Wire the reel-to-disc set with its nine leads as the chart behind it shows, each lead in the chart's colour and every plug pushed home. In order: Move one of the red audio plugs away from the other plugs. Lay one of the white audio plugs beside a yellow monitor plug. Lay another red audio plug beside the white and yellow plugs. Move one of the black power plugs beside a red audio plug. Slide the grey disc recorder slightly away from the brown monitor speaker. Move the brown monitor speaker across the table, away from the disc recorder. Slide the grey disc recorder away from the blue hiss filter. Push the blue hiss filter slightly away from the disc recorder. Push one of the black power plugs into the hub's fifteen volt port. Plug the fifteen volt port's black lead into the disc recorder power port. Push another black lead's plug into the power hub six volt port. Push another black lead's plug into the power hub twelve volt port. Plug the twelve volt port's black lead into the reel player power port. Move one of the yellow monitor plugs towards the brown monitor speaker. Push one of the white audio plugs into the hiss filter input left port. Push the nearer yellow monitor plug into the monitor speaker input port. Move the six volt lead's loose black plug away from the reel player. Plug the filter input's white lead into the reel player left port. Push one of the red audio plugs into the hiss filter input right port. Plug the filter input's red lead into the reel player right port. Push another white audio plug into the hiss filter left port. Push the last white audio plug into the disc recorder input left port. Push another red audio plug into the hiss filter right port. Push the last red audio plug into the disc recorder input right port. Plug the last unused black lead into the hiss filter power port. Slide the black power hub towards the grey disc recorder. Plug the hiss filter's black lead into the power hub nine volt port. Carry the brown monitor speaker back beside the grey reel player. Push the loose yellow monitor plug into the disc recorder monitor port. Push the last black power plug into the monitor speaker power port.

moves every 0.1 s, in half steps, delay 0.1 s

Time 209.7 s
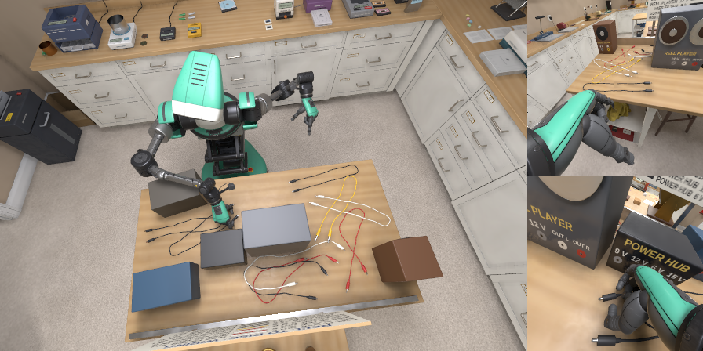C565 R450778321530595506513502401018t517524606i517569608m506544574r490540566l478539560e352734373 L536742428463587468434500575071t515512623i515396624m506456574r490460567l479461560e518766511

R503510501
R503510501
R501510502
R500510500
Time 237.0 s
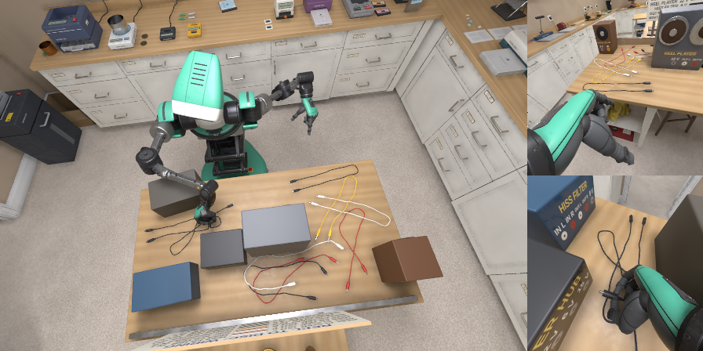C565 R424773313532588464405529488000t518535606i519556607m507545563r490543556l478542551e360728374 L536742428463587468434500575071t515512623i515396624m506456574r490460567l479461560e518765511

hold
hold
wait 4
L492486491500502500500t500490501i500504501
L482470479498504501500t500484501i500510501
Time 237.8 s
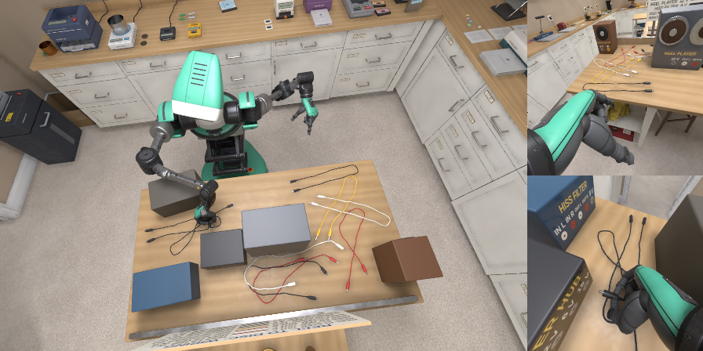C565 R424773313532588464405529488000t518535606i519556607m507545563r490543556l478542551e360728374 L536742427463587468434500575071t515512623i515396624m506456574r490460567l479461560e518765511

L471448463498506501500t500485499i500512501
L461432451499508503500t500488493i500509499
L455428441499510503500t500487484i500509490e565440439
L451436434498510501500t500490485i500511484e563446429
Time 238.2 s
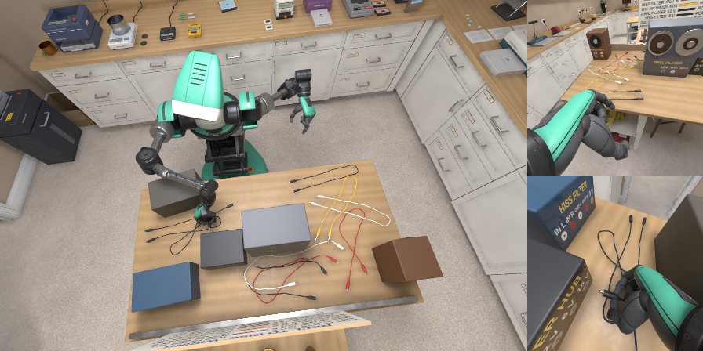C565 R424773313531588464405529488000t518535606i519556607m507545563r490543556l478542551e360728374 L529730419461587469437500578044t516492620i515411625m506456574r490460567l479461560e526757506

L445454424500510500500t501490490i501510484e557454425
L440470417500512500500t501489496i501510491
L438486414501512497500t501490499i501510497
L437488412501512497500t500496499i501506499
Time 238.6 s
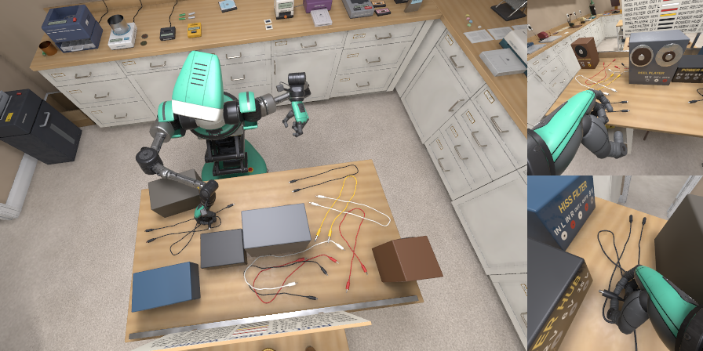C565 R424773313531588464405529488000t518535606i519556607m507545563r490543556l478542551e360729374 L518721403459587473444499583023t517478607i516425608m506456574r490460567l479461560e538746490

L436490410501512497500t500501500i501505500
L436490408499512498500t500502500
L436490410498512496500t500501500
L436490410500510496500
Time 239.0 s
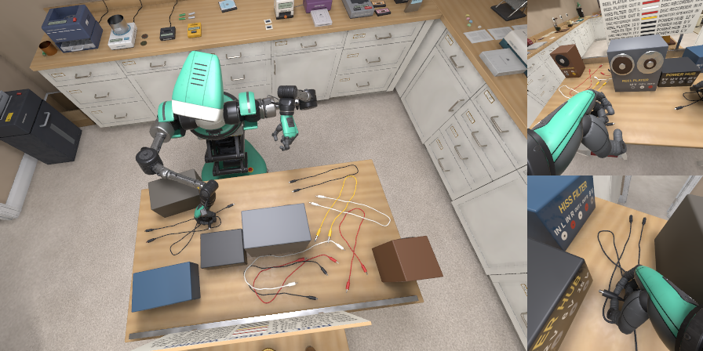C565 R424773313531588464405529488000t518535606i519556607m507545563r490543556l478542551e360729374 L504719383459588478452499588018t517477607i517432608m506456574r490460567l479461560e545740467

L436490410500510496500t500496499i500505498m500500499r500499498l500500499e491484369
L434490409500512496500t501498500i500501500m500501500r500500499l501500500e479482383
L435488411498512496500t500497499i500503499l501500500
L436490410499512498500t501499500i500498500m500500501r500500501l500500501
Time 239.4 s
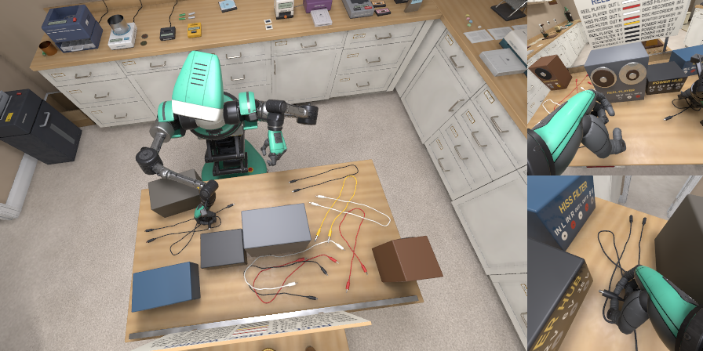C565 R424773313531588464405529488000t518535606i519556607m507545563r490543556l478542551e360728374 L491717364460590483459499591014t517475606i517434607m506457574r490460566l479461559e543737440

L436490410499510498500t500499500i500498500
L436490410500510496500
L436488408500512496500
L436488408498512496500
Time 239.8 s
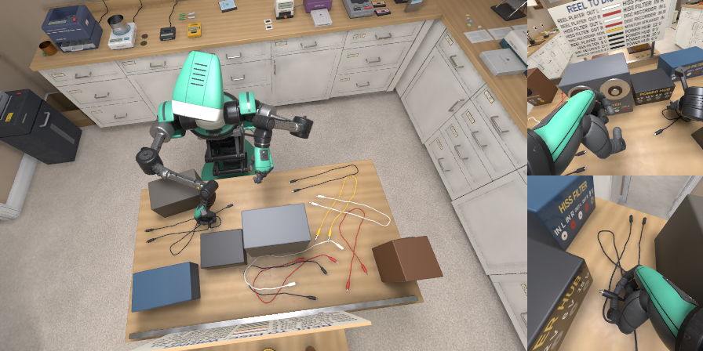C565 R424773313531588464405529488000t518535606i519556607m507545563r490543556l478542551e360729374 L478716345462591487467499594014t517473606i517432607m506457575r490460566l478461560e533733419

L436490408498512496500e438476438
L436490410498510496500e430470441
L438488409498510496500e423468444
L438488407498512496500e417472449
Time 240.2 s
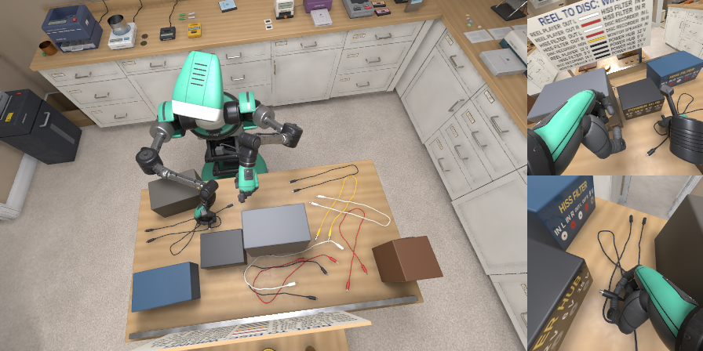C565 R424773313531588464405529488000t518535606i519556607m507545563r490543556l478542551e360728374 L464714326463593492475499597014t517473606i517432607m506457575r490460566l478461560e519727404

L438488407498512496500e408466455
L438492409498510496500e400468461
L444504417497508497500e408476470
L452526431497506499500e427492477
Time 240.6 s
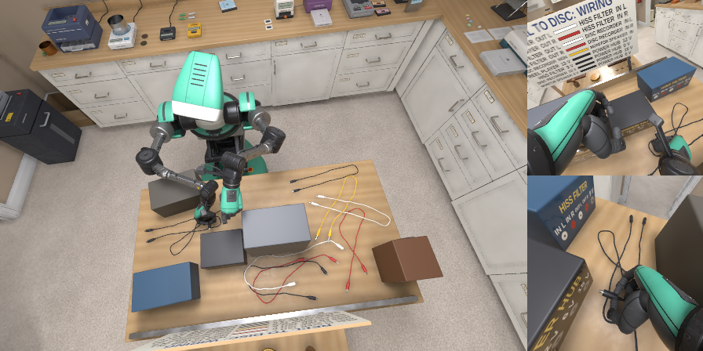C565 R424772313531588464405529488000t518535606i519556607m507545563r490543556l478542551e360728374 L451713307466594496483499599014t517473606i517432607m506457575r490460566l478461560e499720394

L466560447e466522482
L479588461e504548483
L486604469498500501500e522560486
L488602477e525558491
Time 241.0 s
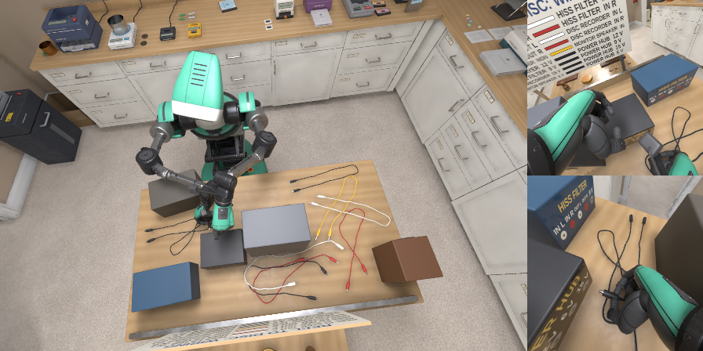C565 R424773313532588464405529488000t518535606i519556607m507545563r490543556l478542551e360729374 L444730296467594496486499599014t517473606i517432607m506457575r490460566l478461560e491726389

L488596483
L490586487
L496566491
L498542496
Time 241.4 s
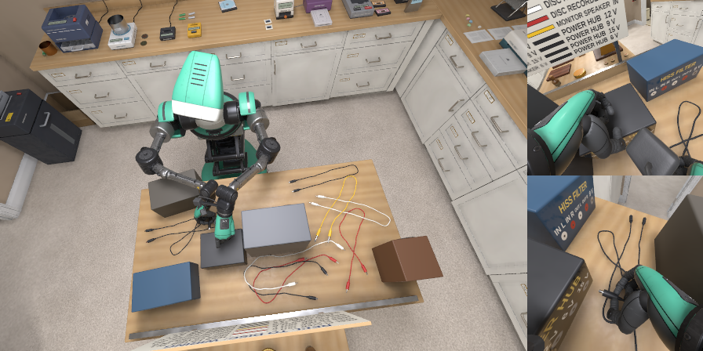C565 R424773313532588464405529488000t518535606i519556607m507545563r490543556l478542551e360729374 L442746293466594495486500599014t517473606i517432607m506457575r490460566l478461560e493735388

L500516500
hold
hold
L500500500
hold
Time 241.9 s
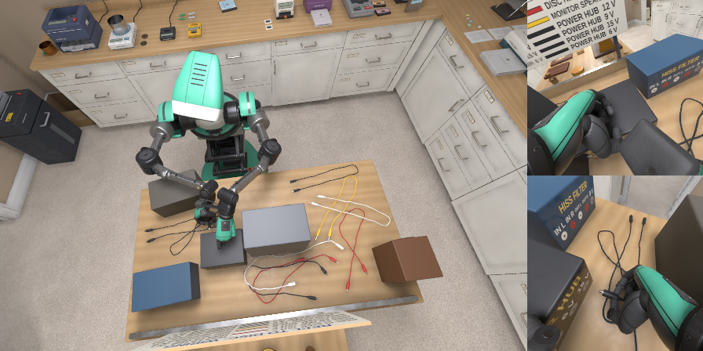C565 R424773313532588464405529488000t518535606i519556607m507545563r490543556l478542551e360729374 L442750293466594495486500599014t517473606i517432607m506457575r490460566l478461560e495738388

L498506501
L499510503
L501512502
L500512500
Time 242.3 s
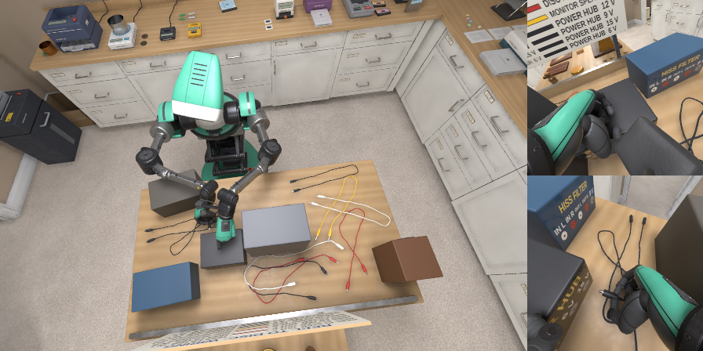C565 R424773313532588464405529488000t518535606i519556607m507545563r490543556l478542551e360729374 L442751293466594495486500599014t517473606i517432607m506457575r490460566l478461560e495739388

L500514500
L500516500
L500518500t500501501
L500520500
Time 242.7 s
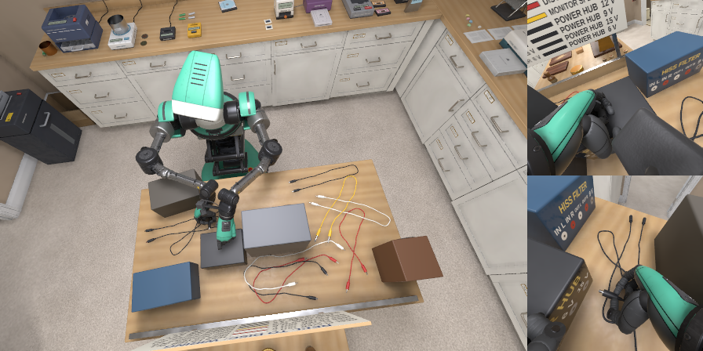C565 R424772314532588464405529488000t518535606i519556607m507545563r490543556l478542551e360728374 L442753293466594495486500599014t517473605i518432607m506457575r490460566l478461560e496740388

L502522499i499502501
L499524498t500499501i500502500m500500499r500500499l500500499
Lt500496500i500504499m500500497r500500497l501500498
Lt500493499i501507498l501500497
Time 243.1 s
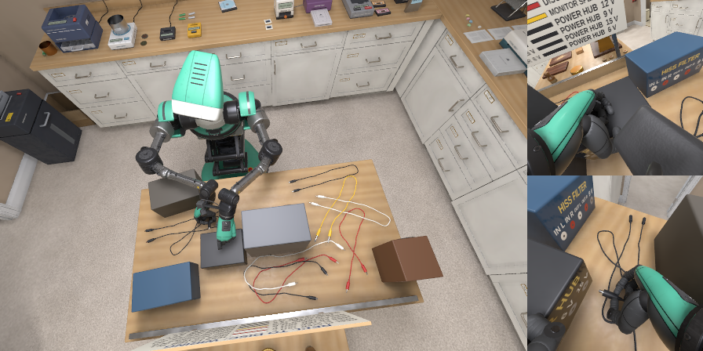C565 R424772314532588464405529488000t518535606i519556607m507545563r490543556l478542551e360729374 L442753293466594494486501599013t518472604i518432606m506456574r490460565l478461559e496740388

Lt500493499m500500497r500500497
L500522496m500500497r500500497l501500497
Lt500497501i500501501m500500497r500500497
R500502491502502499500 L501522493t499500502i499499502m500500497r500500497l501499498
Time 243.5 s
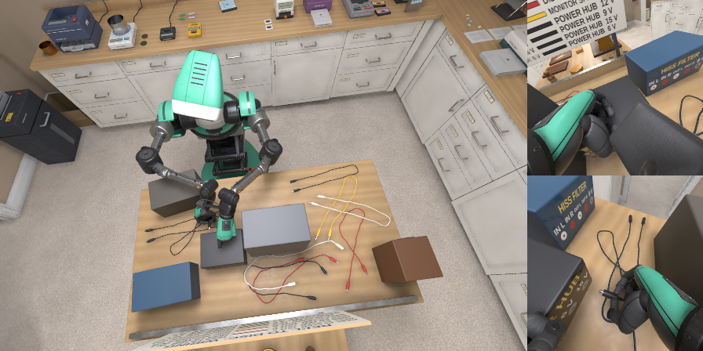C565 R424772314532588464405529488000t518535606i519556607m507545563r490543556l478542551e360729374 L442753294466594495486500599007t519469603i518437605m506456570r490460562l479461556e496740388

R501504487 L500524496t499501502m500500497r500500497l500500498
R502506484500502500500 Lt499502502i499498502m500500497r500499498l500499498
R502506484 Li499497502m500499499r500498499l500499499
R503504486499502498500 Lt499503503m500500501r500499501l500499501
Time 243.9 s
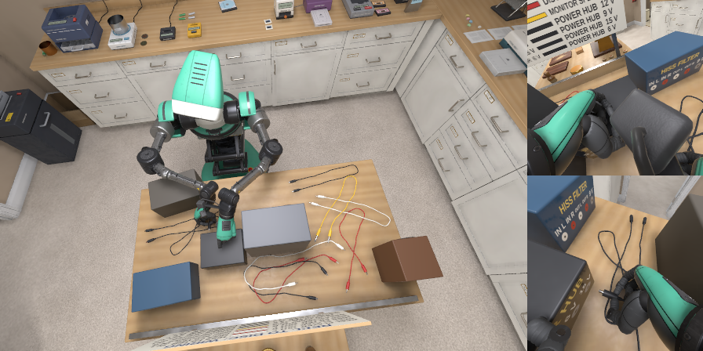C565 R424773312531588464405529489000t518535606i519556607m507545563r490543556l478542551e361729374 L442753293466594494486501599007t518469603i518437605m506456566r490460559l479460553e496740388

R503504486 Lm500500503r500500502l500500502
R503504486500502500500 Lt499503503i499496503r500500503l500501503
R503504486 Lm500500503
R502504484500502500500 Lr500500502
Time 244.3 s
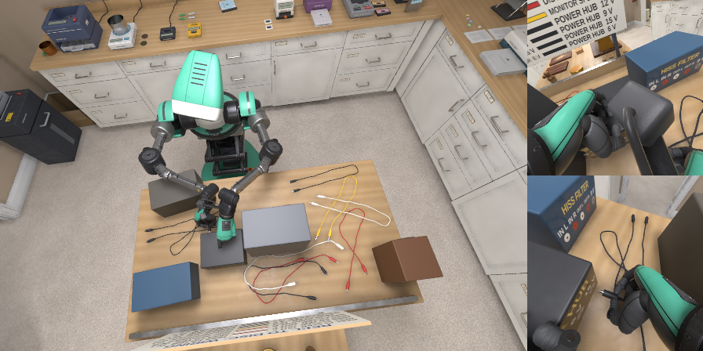C565 R425773310531588463405530490000t518535606i519556607m507545563r490543556l478542551e363730373 L442753293466594494486501599008t518469603i518437605m506456569r490459562l479460556e496740388

R502504484 Lm500500502l500500501
R503504486 Lr500500501
R503504488 Lm500500501r500500501
R501502488 Lt499504503m500500501l501500501
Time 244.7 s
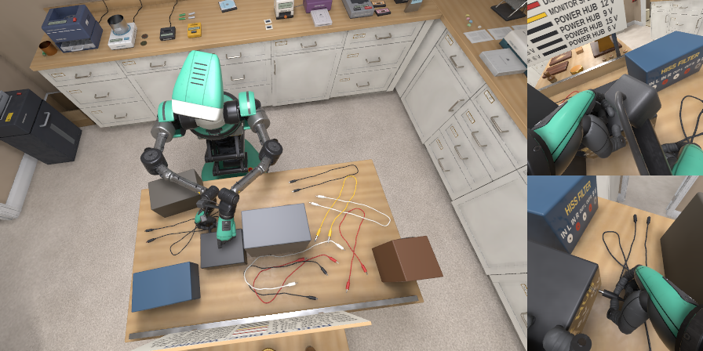C565 R425774307531588463405530491000t518535606i519556607m507545563r490543556l478542551e365730373 L442753293466594494486501599007t518469603i518437605m506457571r490459563l478460557e496740388

R501500488
R501498488 L501526493m500500501
R501496487
R501496487 Lr500500501
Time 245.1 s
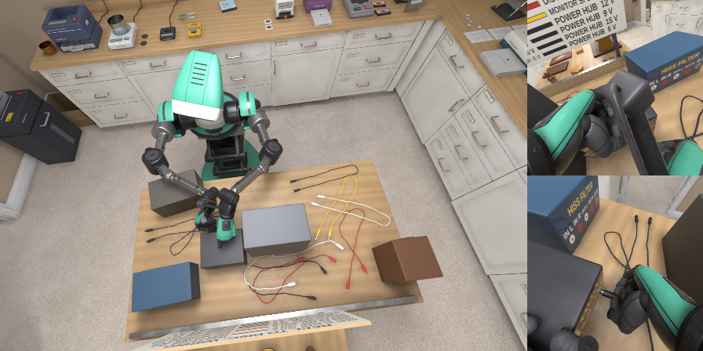C565 R426773306531588463405530491000t518535606i519556607m507545563r490543556l478542551e366730373 L442753293466594494486501599008t519470603i518437605m506457572r490459564l479460558e496740388

R501504497 L500526496
hold
hold
hold
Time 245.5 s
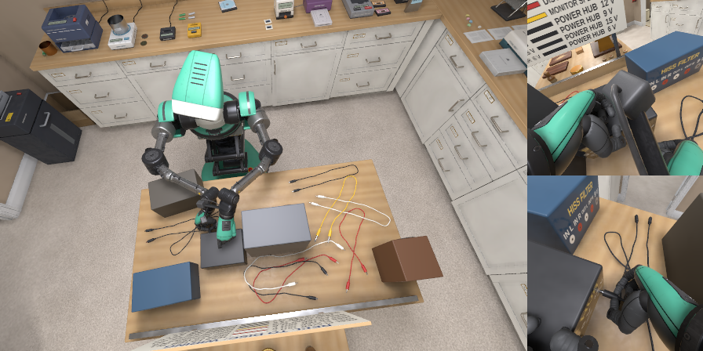C565 R426774306531587463405530491000t518535606i519556607m507545563r490543556l478542551e366730373 L442753293466594494486501599008t519470603i518437605m506457572r491459565l479460558e496740388

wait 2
R500500496
R499500494
R500498489
R501500487500502500500
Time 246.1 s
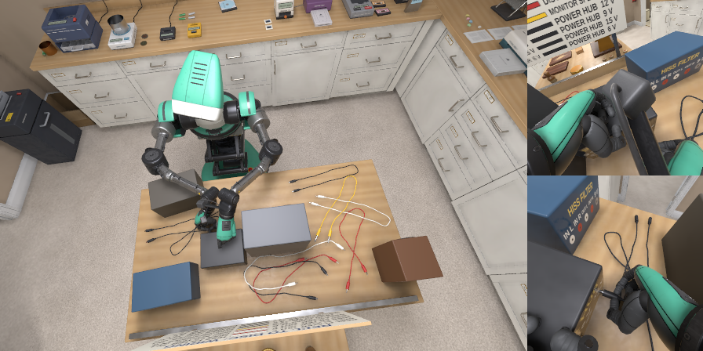C565 R426773306531588463405530491000t518535606i519556607m507545563r490543556l478542551e366730373 L442753293466594494486501599008t519470603i518437605m506457572r491459565l479460558e496741388

R502500484500504500500
R502500479500504500500
R503500477500504500500 L501528493
R502500475500506500500
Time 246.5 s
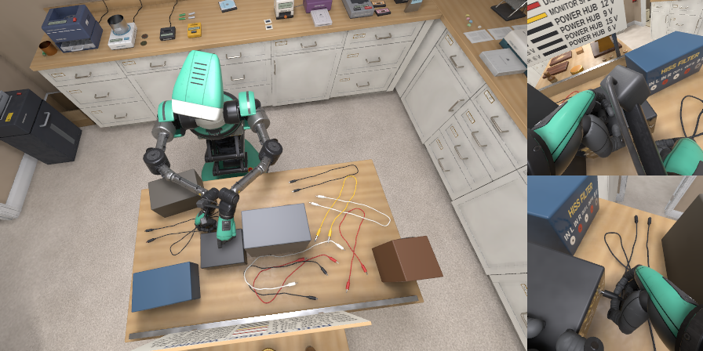C565 R426773305530588463405530492000t517535606i519556607m507545563r490543556l478542551e368731374 L442753294466594494486501599007t518469603i518437605m506457572r491459565l479460558e496741388

R504502474500506500500t505522485i505478484
R503502472500506500500
L499530494
hold
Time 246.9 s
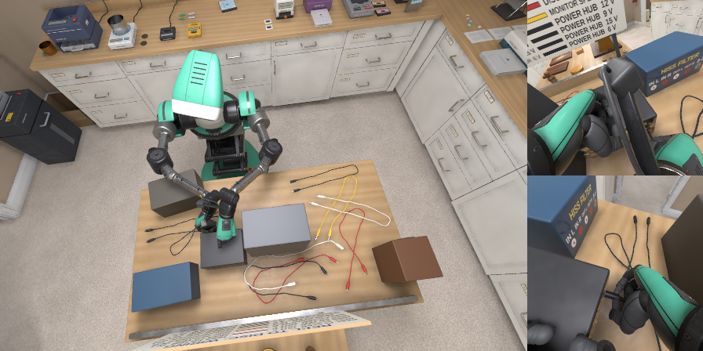C565 R426772303528588461405530497000t514536605i519556608m507545563r490543556l478542551e372731374 L442753294466594494486501599007t518469603i518437605m506457572r491459565l479460558e496741388

hold
R500504489500494500500t504513493i503486492 L501520493
R499504498500490500500t500501500i500498500 L501510493t499505504i499495503m500500501l500500501
R497504499t500499500i500501500 L502486495503498501500t499506503i499494503m500500502r500501501
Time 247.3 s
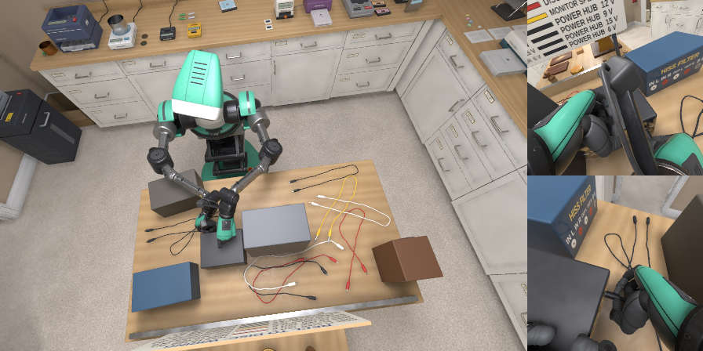C565 R426772303529588461405530496000t514536605i519557608m507545563r490543556l478542551e371731374 L442753294466594494486501599007t518469603i518437605m506457572r491459565l479460558e496741388

R499504498502496499500t500498500 L503460497l500500501
R500498504t500498499i500501499 L510426502500494500500t499504501
R499490512t500497500i500502500 L515406509500488500500
R499480522t501492501i499509499m500499504r500499502l500499501 L518396512498484501500
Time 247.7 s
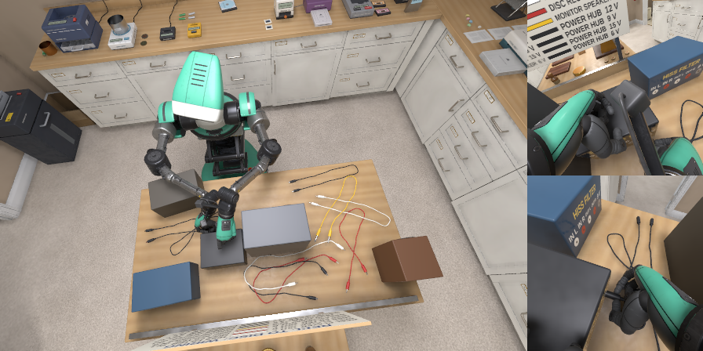C565 R426772303531588463405530492003t514534605i518559608m507545563r490543556l478542551e369731373 L443745293466594495484500599016t518475606i517431608m506457574r491460566l479460559e494736388

R500474530t502490501i499512499m500499506r500498506l501498505 L521396513498484501500
R499478527t503493501i499508500m500500507r500499504l500498504 L527404521500484500500e489442514
R499484518m500500506r500497504l501498504 L532420532500486500500e510452518
R500492509m500500505r500498504l501499504 L543448553500486500500
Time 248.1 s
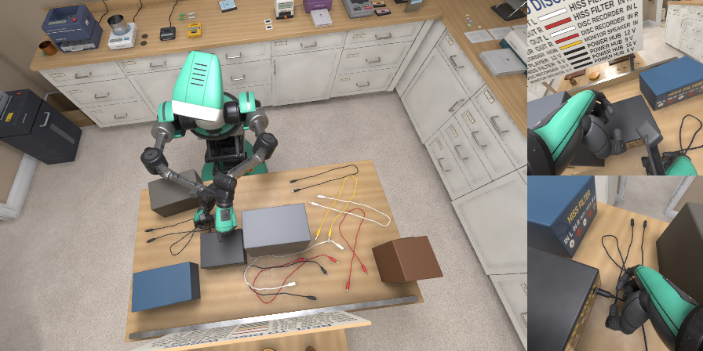C565 R426768308531588463405530492018t515524606i517570607m507544568r490541560l478540554e366728374 L447724296466594490473500596017t517476607i517431608m506457574r491460566l479460559e490724389

Rm500500504 L553478575501488502500
Rl500500503 L560498587501490502500
Rr500500502 L563506595501492502500
L562506597500494500500
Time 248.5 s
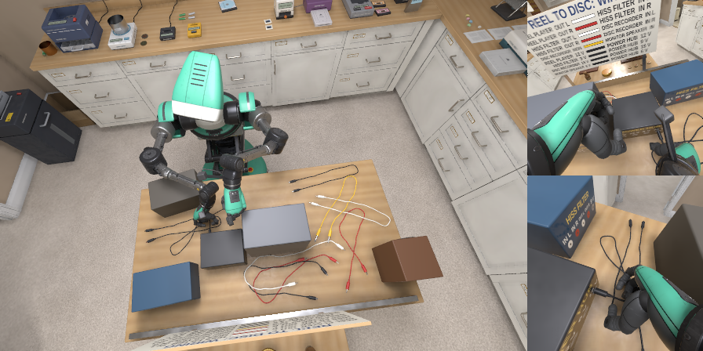C565 R426767309531588463405530492018t517524606i517570608m507544574r490539564l479539558e365728374 L457717310466593486464500593017t517476607i517431608m506457574r491460566l479460559e505724395

Rr500501501 L562508597503494501500r500500501
Rr500501501 L561508595503492501500e573516557
R500500500 L561506595503492501500
L561506595503492501500
